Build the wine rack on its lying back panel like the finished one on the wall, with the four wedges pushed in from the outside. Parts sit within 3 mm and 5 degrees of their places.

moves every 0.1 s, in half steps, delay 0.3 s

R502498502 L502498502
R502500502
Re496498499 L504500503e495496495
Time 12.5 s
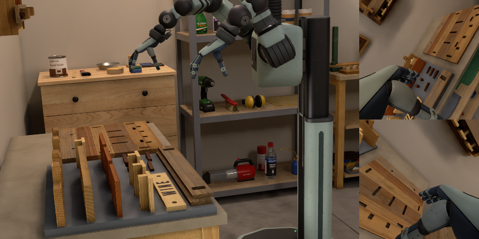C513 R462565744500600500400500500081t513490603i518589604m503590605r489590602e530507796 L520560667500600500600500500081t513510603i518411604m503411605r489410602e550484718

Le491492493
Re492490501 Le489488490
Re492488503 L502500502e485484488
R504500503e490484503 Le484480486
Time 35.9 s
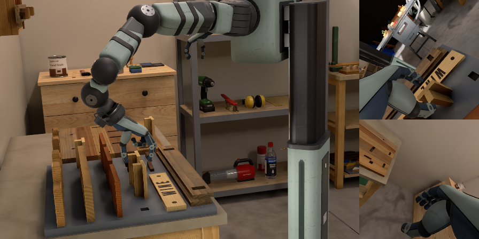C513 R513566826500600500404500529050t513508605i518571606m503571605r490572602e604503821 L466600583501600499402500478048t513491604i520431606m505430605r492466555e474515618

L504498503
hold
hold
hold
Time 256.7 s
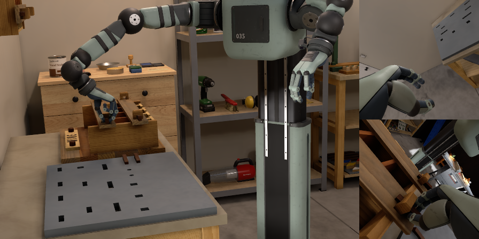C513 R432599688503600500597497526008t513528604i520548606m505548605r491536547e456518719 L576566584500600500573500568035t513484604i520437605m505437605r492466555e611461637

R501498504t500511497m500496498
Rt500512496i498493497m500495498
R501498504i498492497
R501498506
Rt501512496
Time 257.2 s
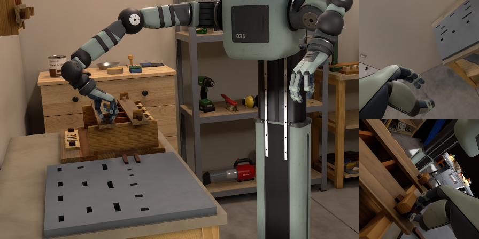C513 R432599689503600500597497526008t512528604i520548605m506548605r491536547e456518719 L576566584500600500573500568035t513484604i520437605m505437605r492466555e611461637

hold
hold
R502498502500504500500t500506498i499496499m500497499
R502498502500506500500t499500500i500501500m500499500
R502496502t500499500m500501500
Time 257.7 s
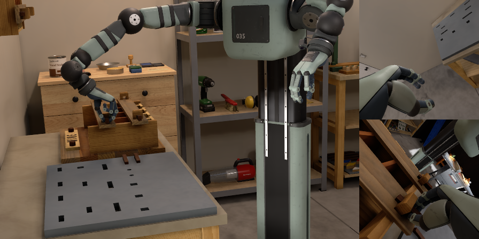C513 R432599689503600500597497526007t512528604i520548605m506548605r491536547e456518719 L576566584500600500573500568035t513484604i520437605m505437605r492466555e611461637

R502494502500502500500i500501500
R504494503t500499500i500501500m500501500
R504490503i500501500m500501500
R506472501500504500500t500495500i500505500m500505500
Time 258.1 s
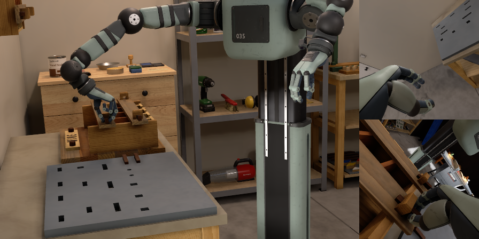C513 R432598689503600501597497523011t512526604i520550606m506550605r491536547e456518720 L576566584500600500573500568035t513484604i520437605m505437605r492466555e611461637

R506454499500510502500t501494500i500509499m500507500r500499504
R513460496500530502500t501496500i500507500r500498505
R519474491500552500500i500503500m499503500r500498506
R520484487500562500500
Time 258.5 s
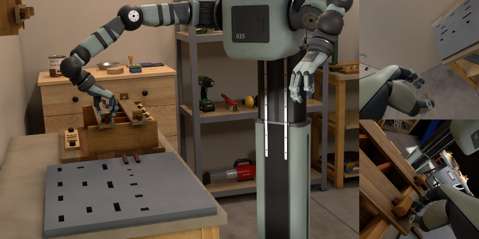C513 R432594689503600501598497520016t512524604i520552606m506553605r491536547e456515720 L576566584500600500573500568035t513484604i520437605m505437605r492466555e611461637

R520492485500562500500r500499503
R522496487500562500500
R522498487502562500500e499462538
R520498485502564500500e501466538
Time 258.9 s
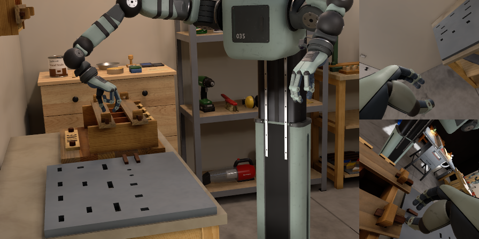C513 R435589686502600500598498481023t513521604i520557605m505557605r491534554e455504726 L576566584500600500573500568035t513484604i520437605m505437605r492466555e611461637

R520496487500562502500
R520498487500562502500r500500501
R520498485500562500500
R520498485500564500500
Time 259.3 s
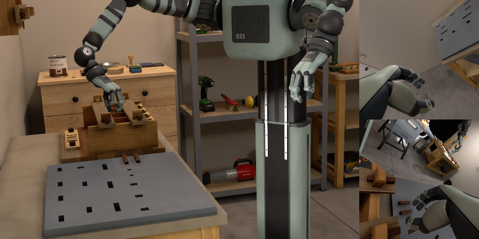C513 R439589683501600500578499437023t513521604i520557605m505557605r491533555e455495733 L576566584500600500573500568035t513484604i520437605m505437605r492466555e611461637

R520498487500564502500
R520498487502562502500
R520498487502562500500
R518498484500564500500
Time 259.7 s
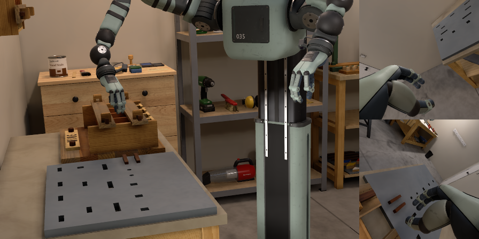C513 R443589679501600499539499408023t513521604i520557605m505557605r491533556e456489741 L576566584500600500573500568035t513484604i520437605m505437605r492466555e611461637

R518498484500564502500e505490493
R518498486500562502500
R516498486500562500500
R518498486500564500500
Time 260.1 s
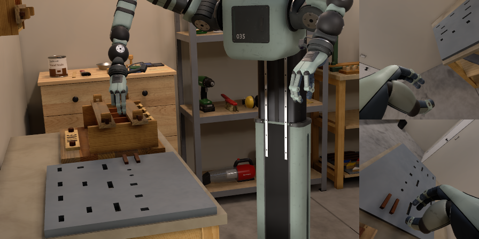C513 R447589676500600500492500400023t513521604i520557605m505557605r491533556e458485743 L576566584500600500573500568035t513484604i520437605m505437605r492466555e611461637

R518498486500564500500
R518500486500564500500
R516502486500564500500
R516510486500564500500e542512401
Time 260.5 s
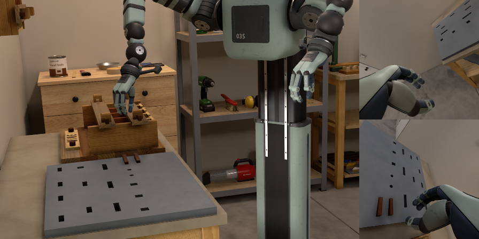C513 R451589672500600500441500419023t513521604i520557605m505557605r491533556e462481731 L576566584500600500573500568035t513484604i520437605m505437605r492466555e611461637

R516522486500564502500e542530401
R513548490500558502500
R509574491500548500500
R504590497500530500500
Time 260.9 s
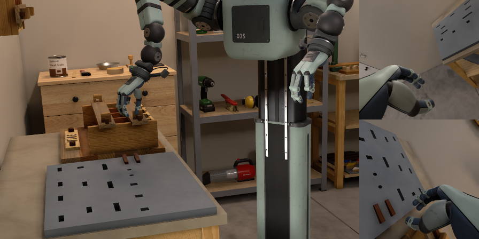C513 R455592668500600500411500455023t513521604i520557605m505557605r491533556e471483710 L576566584500600500573500568035t513484604i520437605m505437605r492466555e611461637

R500594500
R499582504
R499560506
R500532502498500500500
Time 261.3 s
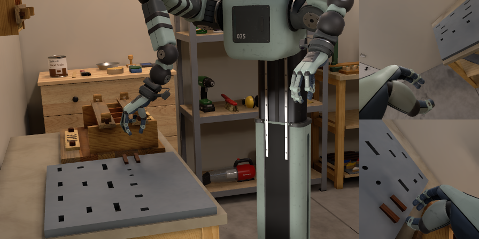C513 R457608667500600501403500477023t513521604i520557605m505557605r491533556e475495698 L576566584500600500573500568035t513484604i520437605m505437605r492466555e611461637

hold
hold
R499498504
hold
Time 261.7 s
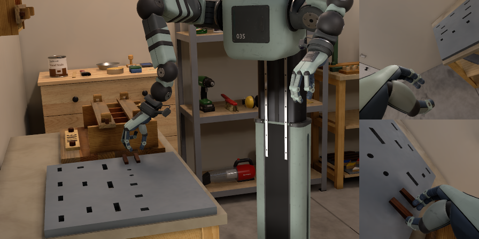C513 R457619667500600500403500477023t513521604i520557605m505557605r491533556e475507694 L576566584500600500573500568035t513484604i520437605m505437605r492466555e611461637

hold
hold
R497498504
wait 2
R502500502
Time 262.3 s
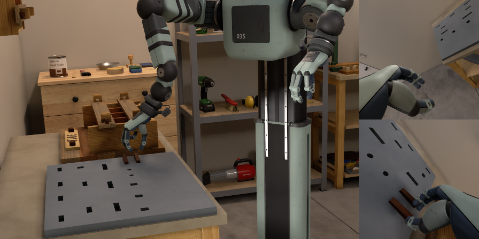C513 R457619667500600500403500477023t513521604i520557605m505557605r491533556e475507694 L576566584500600500573500568035t513484604i520437605m505437605r492466555e611461637

hold
R502510502
R504528503
R502534502t500503500i500496500m500496500
R498524500t500505500i500495500m500495500
R498512500i500495500m500495500
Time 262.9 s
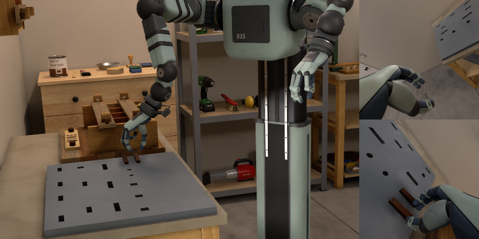C513 R457620667500600500403500477023t513521604i520557605m505557605r491533556e475508694 L576566584500600500573500568035t513484604i520437605m505437605r492466555e611461637

Rt500504500i500494500m500494500
Rt500504500
Rt500504500
Rt500503499i500497499m500498499
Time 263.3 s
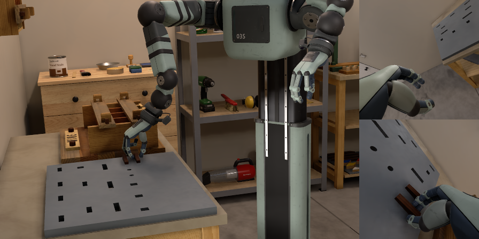C513 R457626667500600500403500477014t513525604i520552606m505552606r491533556e476513693 L576566584500600500573500568035t513484604i520437605m505437605r492466555e611461637

Rt501512496i499493498m500494497r500500498
R500492502t502519492i498490496m500490495
R499480504t502517494i498491497m499492496r500500497
R501470504m499491496
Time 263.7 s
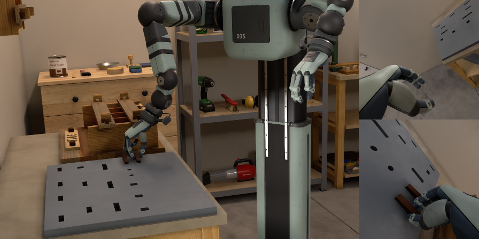C513 R457626667500600500403500477010t513527605i520549606m505549606r491533556e476513693 L576566584500600500573500568035t513484604i520437605m505437605r492466555e611461637

R502464502t501515495i499491497m499492496r500500498
R500452502t501514495m500493497r500500498
R500436502t501513496i499492497r500500498
R501422504t501512496i499493497m500494497r500500498
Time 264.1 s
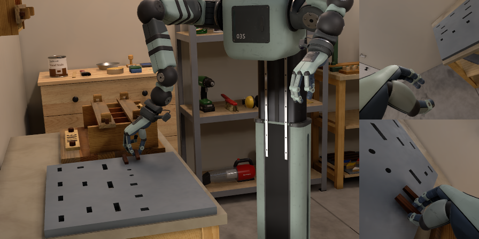C513 R457622667500600500403500477007t513529604i519548606m505548605r491533553e475510694 L576566584500600500573500568035t513484604i520437605m505437605r492466555e611461637

R501412504t501511497i499494498m499494498r500501498
R502406502t501510497i499495498m499495498r500501498e499430534
R502406502r500501498e503430539
R499418504t501509497i499495498r500501498
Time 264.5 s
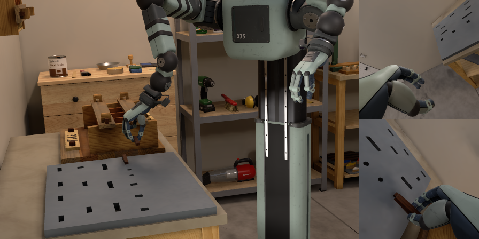C513 R457609667500600500403500477007t513528604i520548605m506548605r491533551e475498697 L576566584500600500573500568035t513484604i520437605m505437605r492466555e611461637

R499434504m500496498
R500454502r500501499
R500480502t501510497m500495498r500501499
Rt501512496i499494498
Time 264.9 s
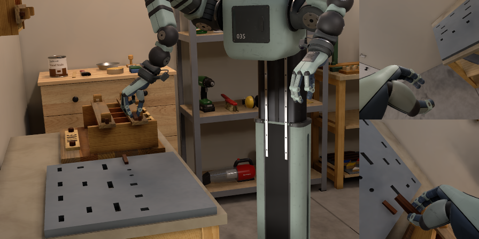C513 R457589667500600500403500477008t513528604i520548605m505548605r491535548e476482705 L576566584500600500573500568035t513484604i520437605m505437605r492466555e611461637

R500500502m500494497
hold
B497500495
B488501480
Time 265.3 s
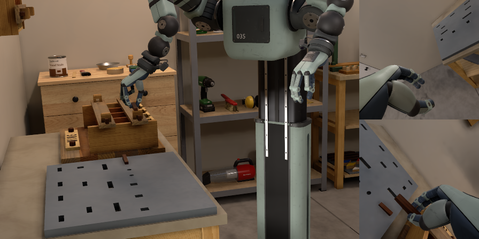C513 R457583667500600500403500477008t513528604i520548605m505548605r491536547e477478708 L576566584500600500573500568035t513484604i520437605m505437605r492466555e611461637

B477502463
B469502451
B469502451
B475501460
